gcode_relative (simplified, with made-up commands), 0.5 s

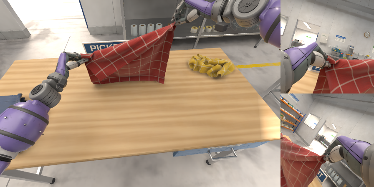R 632 -188 1158, 49 38 -78, 62 48 62, 0, tips 16 43 124, 22 55 126, 6 47 123, -12 47 122. L 620 195 1018, 65 -66 -37, -73 -41 -54, 0, tips 15 -42 126, 22 -53 126, 5 -48 124, -13 -47 122. Base. Head -5 52. Camera 123 -6 1384, 61 -5 -79, -9 -100 0

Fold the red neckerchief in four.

T1 G91 G1 X-28.6 Y-0.7 Z-28.1 A-0.9 B1.0 C2.0 S0.0
T2 G91 G1 X-39.6 Y-0.6 Z-32.6 A3.2 B0.8 C-0.6 S0.0
